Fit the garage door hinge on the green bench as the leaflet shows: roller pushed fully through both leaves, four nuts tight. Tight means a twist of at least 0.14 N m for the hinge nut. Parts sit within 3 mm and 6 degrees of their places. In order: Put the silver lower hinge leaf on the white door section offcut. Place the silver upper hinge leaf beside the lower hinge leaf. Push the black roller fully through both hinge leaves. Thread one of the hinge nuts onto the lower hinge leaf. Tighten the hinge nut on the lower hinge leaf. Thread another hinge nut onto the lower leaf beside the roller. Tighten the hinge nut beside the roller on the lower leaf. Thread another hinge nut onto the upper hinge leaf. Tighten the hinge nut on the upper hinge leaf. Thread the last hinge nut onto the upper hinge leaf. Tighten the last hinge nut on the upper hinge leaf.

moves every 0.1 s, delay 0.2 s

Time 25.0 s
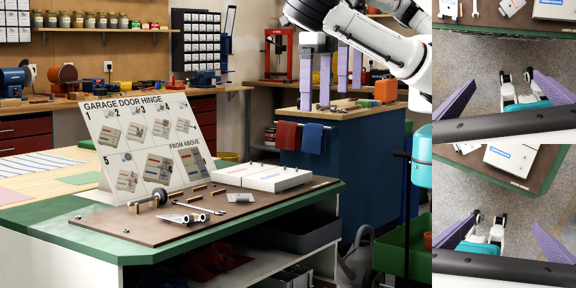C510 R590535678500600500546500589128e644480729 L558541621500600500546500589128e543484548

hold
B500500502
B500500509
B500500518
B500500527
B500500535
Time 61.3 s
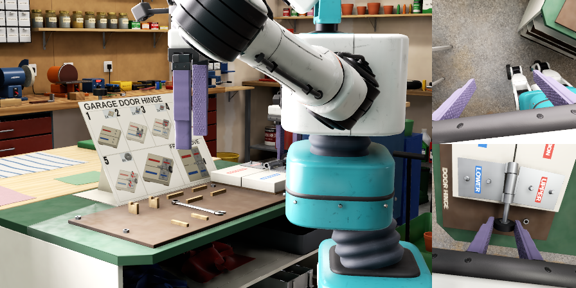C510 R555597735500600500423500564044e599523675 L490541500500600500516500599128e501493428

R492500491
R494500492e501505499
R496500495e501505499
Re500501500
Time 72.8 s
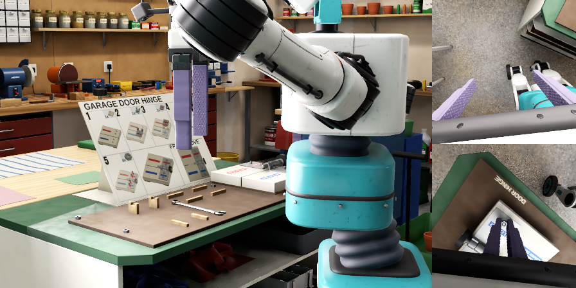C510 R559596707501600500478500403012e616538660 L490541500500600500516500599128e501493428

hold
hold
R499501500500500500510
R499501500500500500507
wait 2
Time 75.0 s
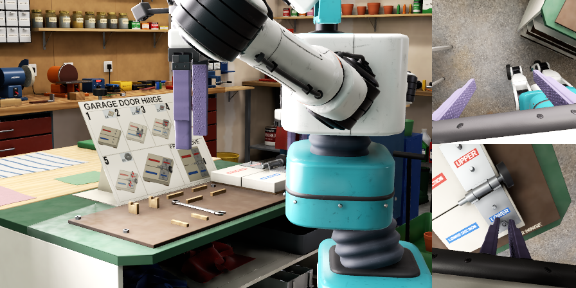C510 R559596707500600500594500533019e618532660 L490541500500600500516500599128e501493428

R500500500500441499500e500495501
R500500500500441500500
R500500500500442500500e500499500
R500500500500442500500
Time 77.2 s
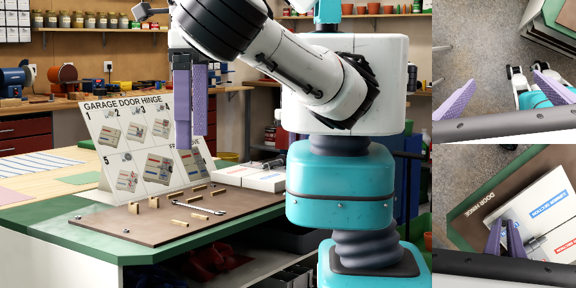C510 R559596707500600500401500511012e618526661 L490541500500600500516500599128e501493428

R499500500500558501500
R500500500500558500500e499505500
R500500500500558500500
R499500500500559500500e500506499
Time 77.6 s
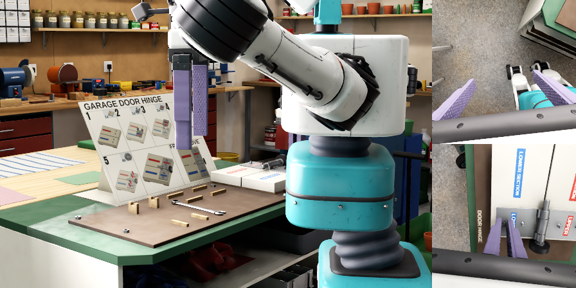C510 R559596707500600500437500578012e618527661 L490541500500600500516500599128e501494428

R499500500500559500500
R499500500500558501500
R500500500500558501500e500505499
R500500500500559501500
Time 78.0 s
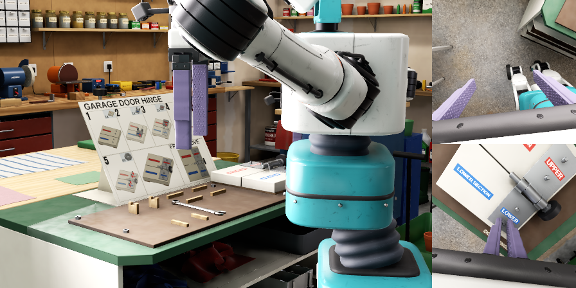C510 R559596707500600500533500595012e618529661 L490541500500600500516500599128e501493428

R500500500500559500500e500506499
R499500500500558500500
R499500500500558501500e498508500
R499500500500558501500
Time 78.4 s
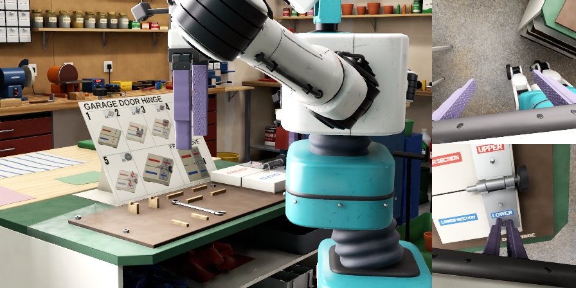C510 R559596707500600500590500544012e618531660 L490541500500600500516500599128e501493428

R500500500500558501500
R500500500500559501500e499507499
R500500500500559501500
R499500500500558501500e499507499
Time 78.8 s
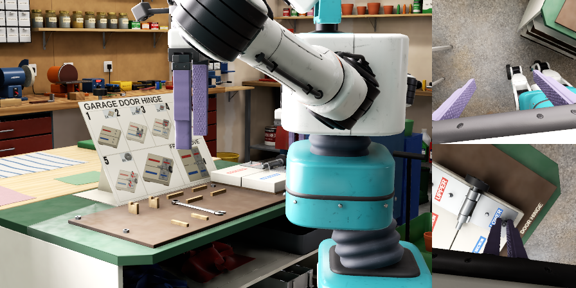C510 R559596707500600500591500458012e618533660 L490541500500600500516500599128e501493428

R499500500500558500500e498510499
R500500500500557500500
R500500500500548501500
R500500500500536501510
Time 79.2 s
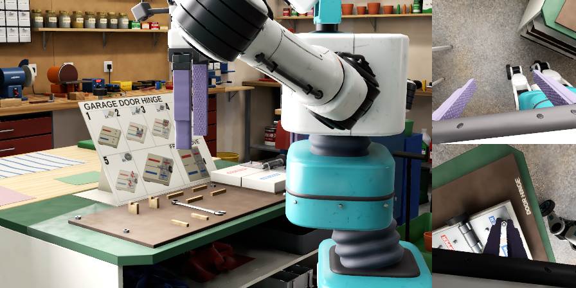C510 R559596707500600500523500403012e617537660 L490541500500600500516500599128e501493428

R500500500500520500507
R500500500500507500500e499503500
R500500500
hold
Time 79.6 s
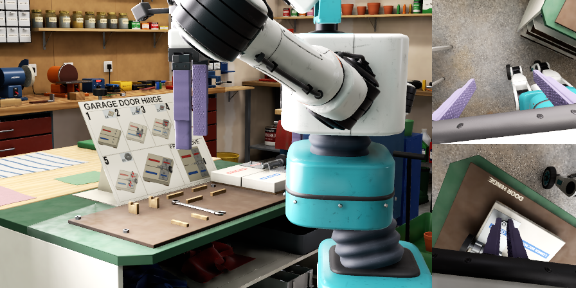C510 R559596707500600500468500405022e617538660 L490541500500600500516500599128e501493428

hold
hold
hold
R500500500500475500500
R500500500500450500500e501494501
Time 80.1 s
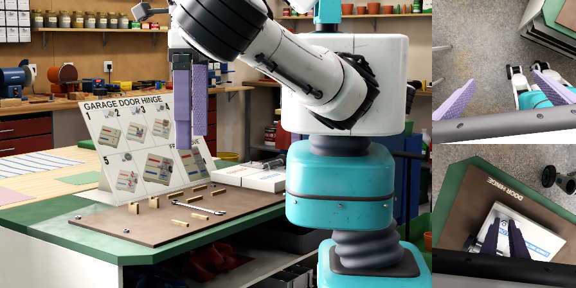C510 R559596707500600500467500405019e617539660 L490541500500600500516500599128e501493428

R500500500500442500500
R499500500501442500500e501493501
R500500500501442500500
R500500500500441500500e500496501
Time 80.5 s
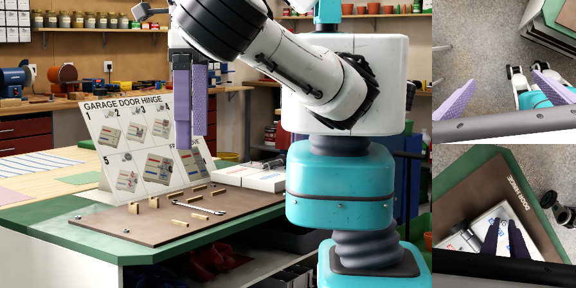C510 R559596707500600500526500404019e617536660 L490541500500600500516500599128e501493428

R500500500500441499500
R500500500500442499500e501493501
R500500500500442500500
R500499500500441500500e501496500
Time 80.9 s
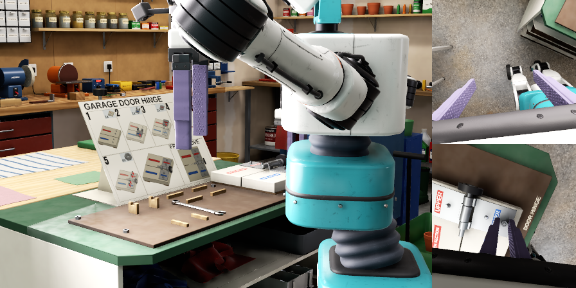C510 R559596707500600500592500461019e618534660 L490541500500600500516500599128e501493428

R500500500500441500500
R500500500500442500500e500495501
R500500500500442499500
R500500500500442500500e500498500
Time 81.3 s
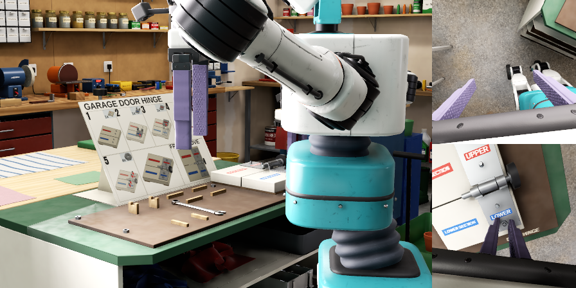C510 R559596707500600500588500547019e618531660 L490541500500600500516500599128e501494428

R500500500500442500500
R501500500501441500500e502496499
R500500500501441500500
R500500500500442500500e501496500
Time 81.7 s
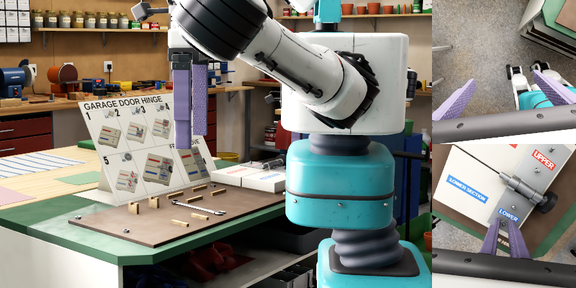C510 R559596707500600500507500600019e618529661 L490541500500600500516500599128e501493428

R500500500500442500500
R500500500500442500500e500499500
R500500500501441500500
R500500500501443500500e500498500
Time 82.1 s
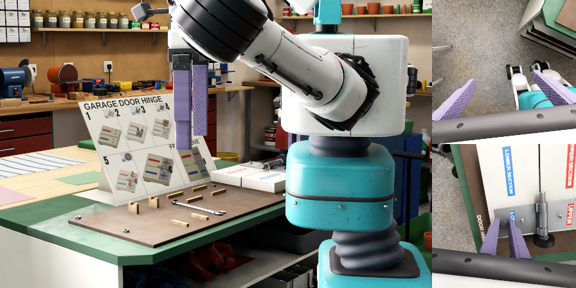C510 R559596707500600500435500576019e618527661 L490541500500600500516500599128e501494428

R500500500500450500500
R500500500500460500481
R500500500500477500500
R500500500500492500500
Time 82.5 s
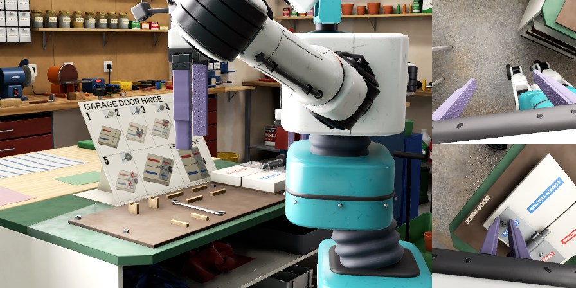C510 R559596707500600500400500501019e618526661 L490541500500600500516500599128e501493428

hold
hold
hold
hold
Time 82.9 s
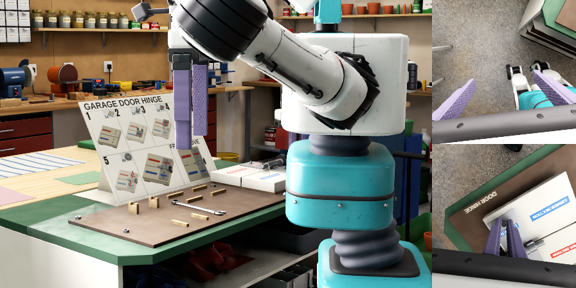C510 R559596707500600500402500480012e618525661 L490541500500600500516500599128e501493428

hold
R500500500500525500500e499506500
R500500500500550500500
R500500500500558500500
R500500500500558500500e500503500
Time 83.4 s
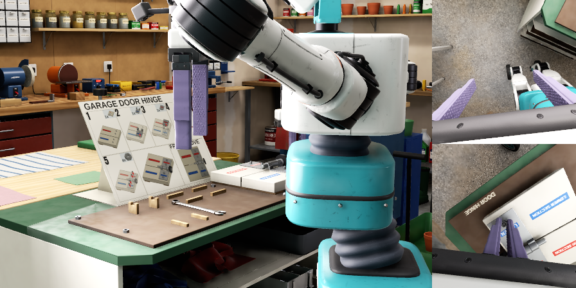C510 R559596707500600500400500507012e618526661 L490541500500600500516500599128e501493428

R500500500500558500500
R500500500500559500500e500506499
R500500500500559500500
R500500500500558500500e499505500
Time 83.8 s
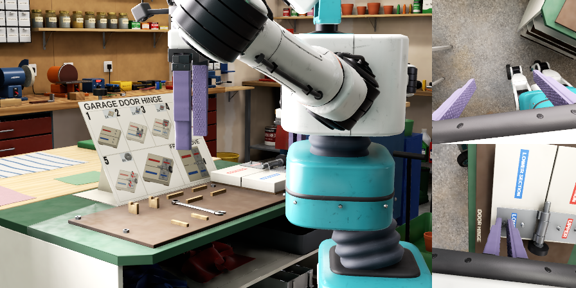C510 R559596707500600500443500582012e618528661 L490541500500600500516500599128e501493428

R500500500500558500500
R500500500500559500500e501503499
R500500500500559500500
R500500500500558500500e500506499
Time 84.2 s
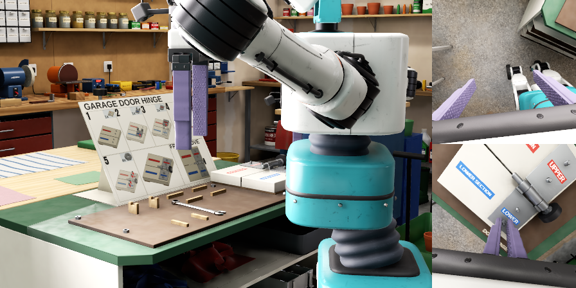C510 R559596707500600500518500598012e618529661 L490541500500600500516500599128e501493428

R500500500500558500500
R500500500500558501500e499508499
R500500500500558501500
R500500500500559500500e499505500
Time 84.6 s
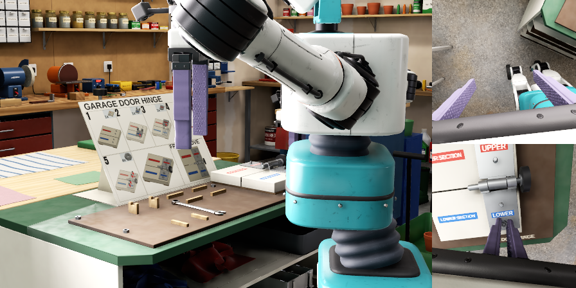C510 R559596707500600500588500548012e618531661 L490541500500600500516500599128e501493428

R500500500500559500500
R499500500500558501500e499507499
R499500500500558501500
R500500500500559501500e499507499
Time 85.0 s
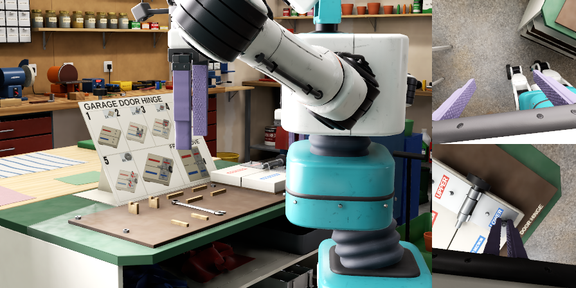C510 R559596707500600500592500461012e618533660 L490541500500600500516500599128e501494428

R500500500500559501500
R500500500500557501500e498509499
R499500500500550500500
R499500500500541500510
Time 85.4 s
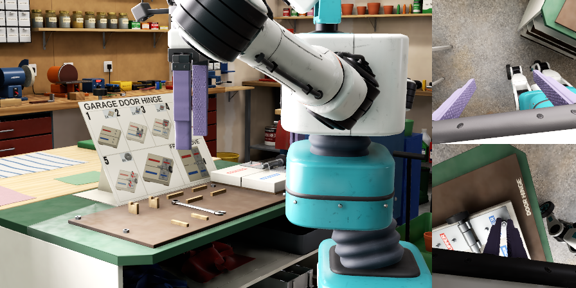C510 R559596707500600500527500404012e617536660 L490541500500600500516500599128e501494428

R499500500500523500507
R500500500500507501500
Re500503499
R500500500500500500500
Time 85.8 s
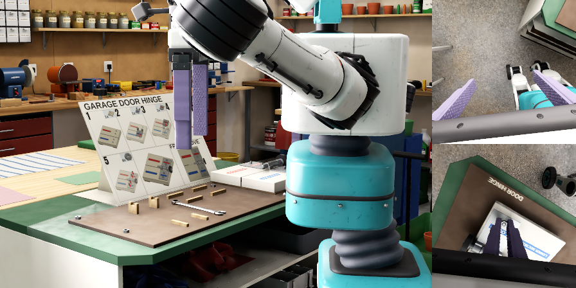C510 R559596707500600500468500405022e617538660 L490541500500600500516500599128e501493428

hold
hold
hold
hold
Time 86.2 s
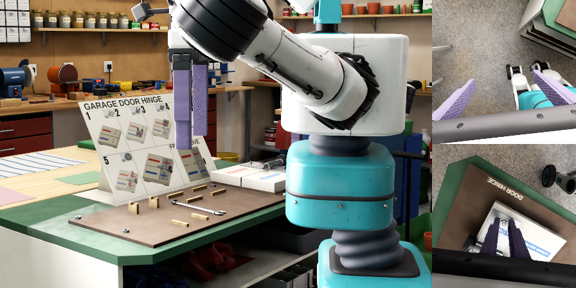C510 R559596707500600500467500406019e617539660 L490541500500600500516500599128e501494428

hold
R500500500500475500500
R501500500500450500500e502495500
R500500500501442500500
R500500500500442500500e502494500
R500500500500442499500
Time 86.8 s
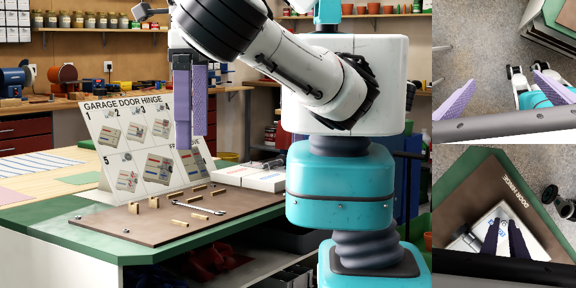C510 R559596707500600500526500403019e617536660 L490541500500600500516500599128e501494428

R500500500500442500500e500495501
R500500500500441500500
R500500500500441500500e502493500
R500500500500442500500e500496501
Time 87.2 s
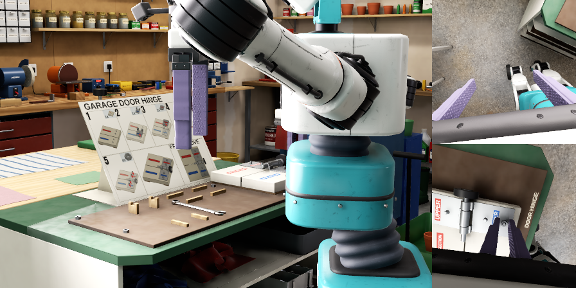C510 R559596707500600500587500450019e618534660 L490541500500600500516500599128e501493428

R500499500500442500500
R500500500500441499500e500495501
R500500500501441499500
R500500500500442500500e501495500
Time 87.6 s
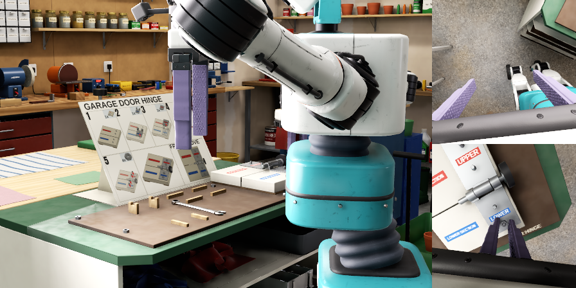C510 R559596707500600500593500536019e618532660 L490541500500600500516500599128e501493428

R500500500500442500500
R500500500500442500500e501496500
R500500500500441500500
R500500500500441500500e501496500
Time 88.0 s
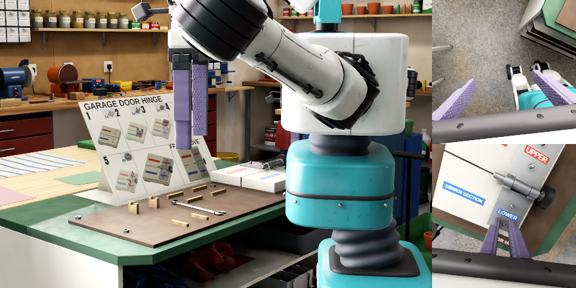C510 R559596707500600500530500596019e618529661 L490541500500600500516500599128e501493428

R500500500501442500500
R500500500501442500500e500498500
R500500500500442500500
R500500500500442500500e500498500
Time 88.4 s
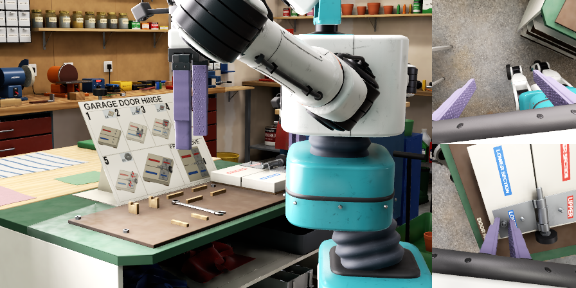C510 R559596707500600500435500576019e618527661 L490541500500600500516500599128e501494428

R500500500500443500500
R500500500500449500500e499498501
R500500500501459500481
R500500500501477500500
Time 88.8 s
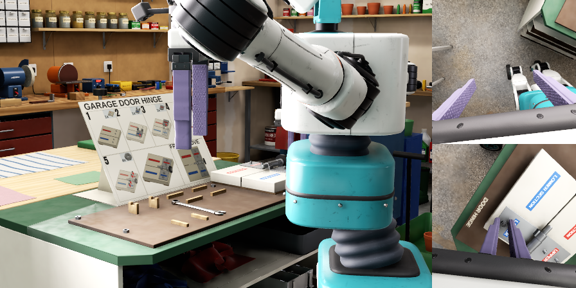C510 R559596707500600500400500501019e618526661 L490541500500600500516500599128e501493428

R501500500500493500500
hold
R500500500
hold
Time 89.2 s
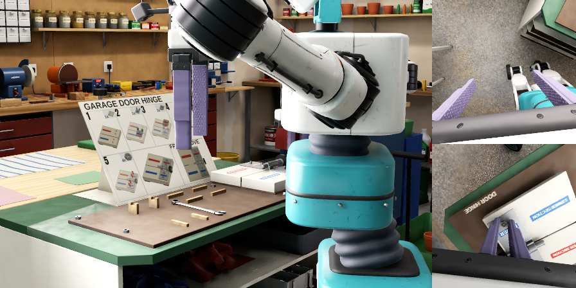C510 R559596707500600500402500481012e619525661 L490541500500600500516500599128e501493428

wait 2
R500500500500525500500e500503500
R500500500500550500500
R500500500500558500500e501504499
R500500500500558500500
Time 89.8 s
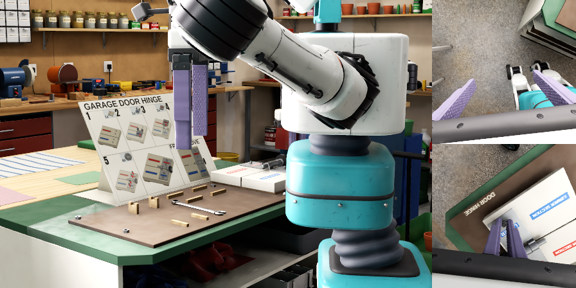C510 R559596707500600500400500508012e618526661 L490541500500600500516500599128e501494428

R500500500500558500500e499506500
R500500500500558500500
R500500500500559501500
R500500500500559501500e500505499
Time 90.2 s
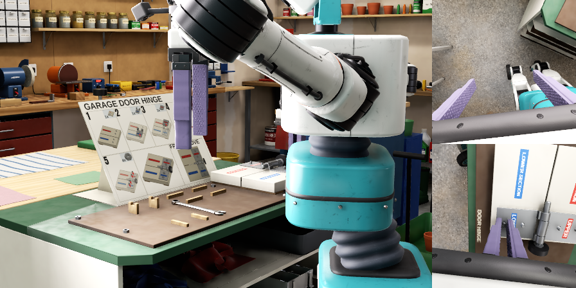C510 R559596707500600500434500575012e618527661 L490541500500600500516500599128e501494428

R500500500500558500500
R500500500499558500500e499506500
R500500500500558500500
R500500500500559500500e500506499
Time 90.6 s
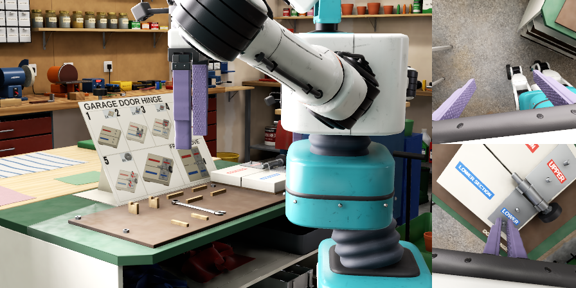C510 R559596707500600500518500598012e618529660 L490541500500600500516500599128e501493428

R500500500500559501500
R500500499500558501500
R500500499500558501500e500505499
R500500499499558501500
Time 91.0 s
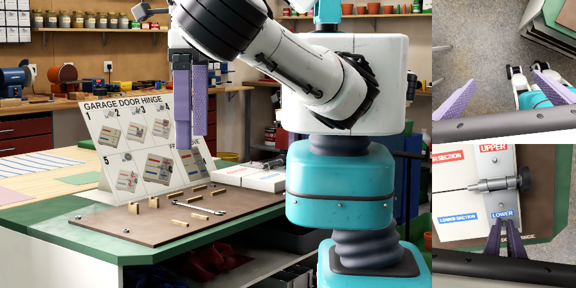C510 R559596707500600501588500547012e618531660 L490541500500600500516500599128e501493428

R500500499499559501500e498508500
R500500499499559500500
R500500499500558500500e499507499
R500500500500558501500
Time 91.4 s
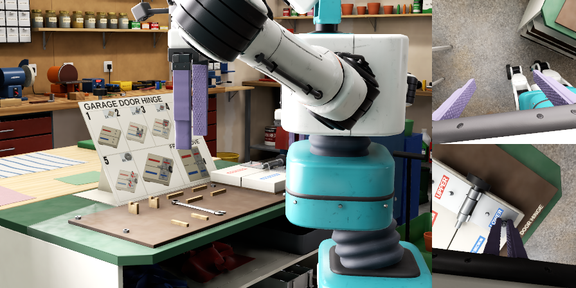C510 R559596707500600500592500461012e618533660 L490541500500600500516500599128e501494428

R500500500500559501500e499507499
R500500500500557501500
R499500500500550500500e498509499
R499500500500540500510
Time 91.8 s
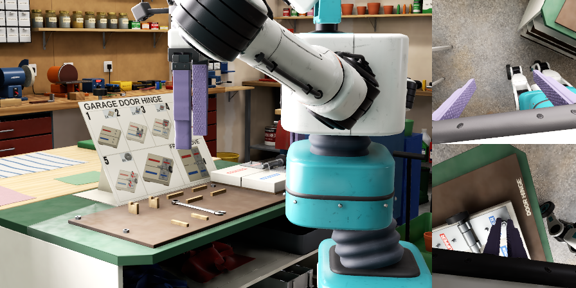C510 R559596707500600500516500401012e617537660 L490541500500600500516500599128e501494428

R500500500500523501507
hold
hold
R499500500500500500500
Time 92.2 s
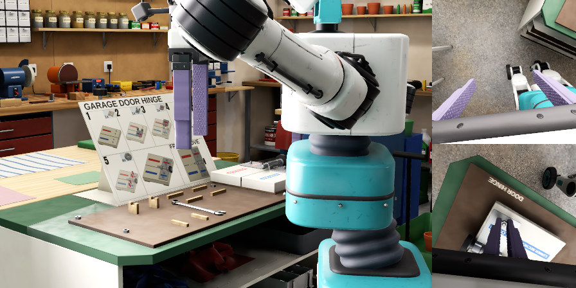C510 R559596707500600500468500405012e617539659 L490541500500600500516500599128e501493428

hold
R500500500
hold
hold
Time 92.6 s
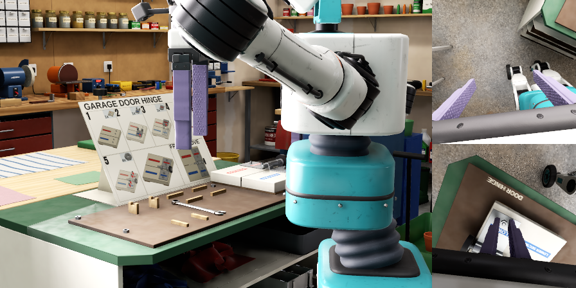C510 R559596707500600500468500405019e617539660 L490541500500600500516500599128e501493428

R500500500500475500500
R500500500500450500500e501494501
R500500500500442500500
R500500500500442500500e501493501
R500500500500441499500
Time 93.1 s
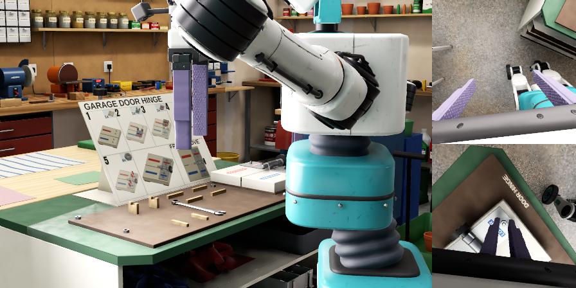C510 R559596707500600500526500404019e617536660 L490541500500600500516500599128e501493428

R500500500500441500500e501494501
R500500500500442500500
R500500500500442500500e501496500
R500499500500441500500
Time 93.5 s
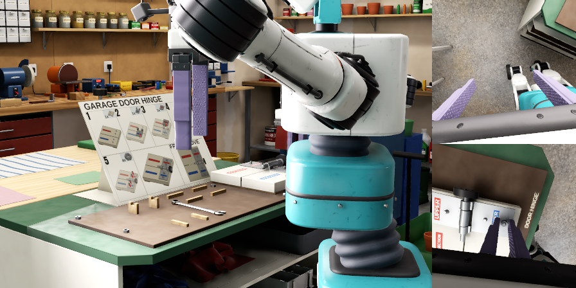C510 R559597707500600500592500460019e618533660 L490541500500600500516500599128e501494428

R500500500500441500500e501495500
R500500500500442500500
R500500500501442500500e500495501
R500500500501442500500
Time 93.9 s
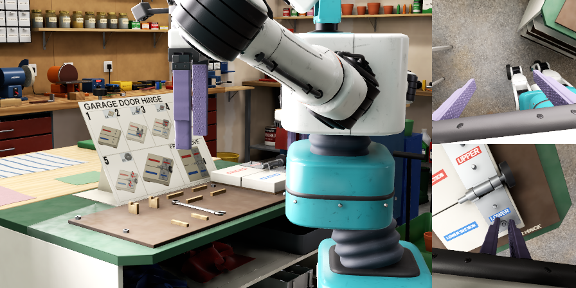C510 R559596707500600500588501547019e618531660 L490541500500600500516500599128e501493428

R500500500500442499500e500496501
R500500500500441499500
R500500500500441500500e500499500
R500500500500442500500
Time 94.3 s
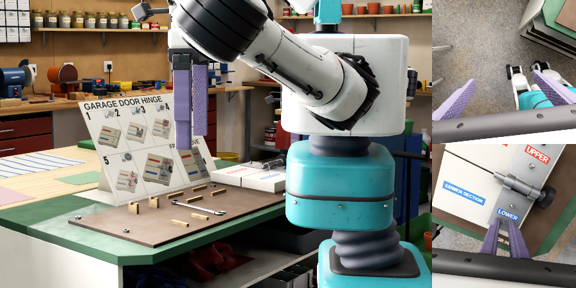C510 R559596707500600500529500596019e618529661 L490541500500600500516500599128e501494428

R501500500500442500500
R500500500501441500500e500498500
R500500500501442500500
R500500500500442500500e500498500
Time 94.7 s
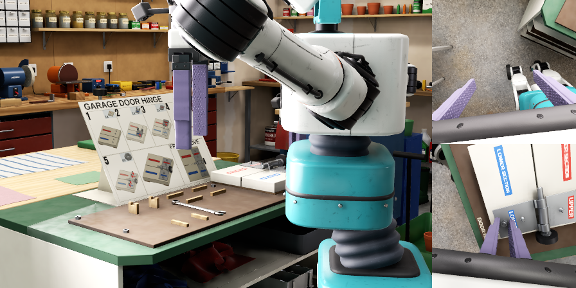C510 R559596707500600500443500582019e618527661 L490541500500600500516500599128e501493428

R500500500500443500500
R500500500500450500500
R500500500500459500481e500500500
R500500500500477500500
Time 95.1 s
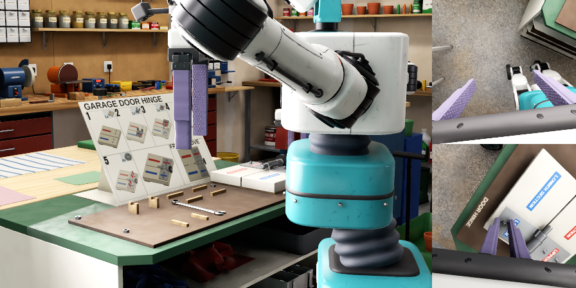C510 R559596707500600500400500510019e618526661 L490541500500600500516500599128e501493428

R500500500500493500500
hold
hold
hold
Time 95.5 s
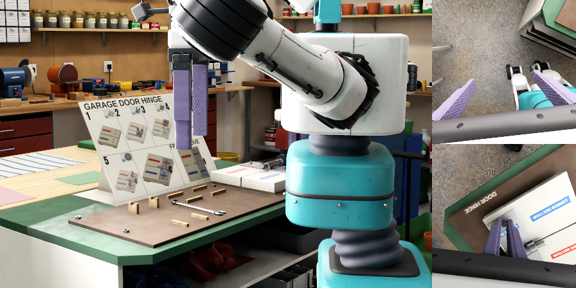C510 R559596707500600500402500481012e618526661 L490541500500600500516500599128e501493428

R500500500500525500500
R500500500500550500500e500502500
R500500500500558500500
R500500500500558500500e501503499
R500500500500558500500
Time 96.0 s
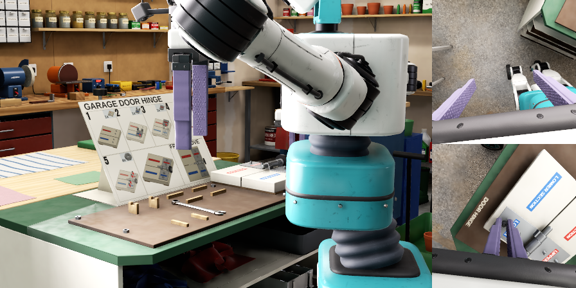C510 R559596707500600500404500529012e618526661 L490541500500600500516500599128e501494428

R500500500500558500500e499505500
R500500500500559500500
R500500500500559500500e500506499
R500500500500558500500
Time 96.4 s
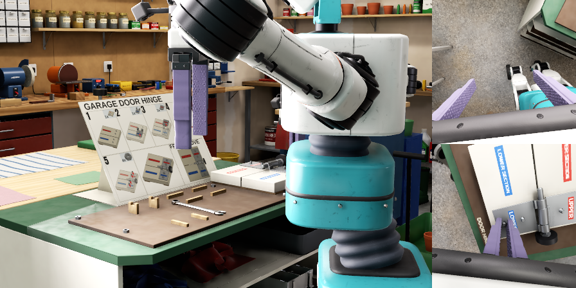C510 R559597707500600500462500593012e618527661 L490541500500600500516500599128e501493428

R501500500500558501500
R500500500500558501500e500506499
R500500500500559500500
R500500500500559500500e499505500
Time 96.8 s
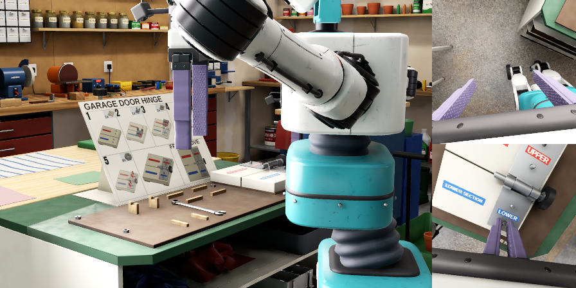C510 R559597707500600500549500587012e618529660 L490541500500600500516500599128e501493428

R500500500499558500500
R500500500499558500500e500506499
R500500499500558500500
R500500499500559500500e499508499
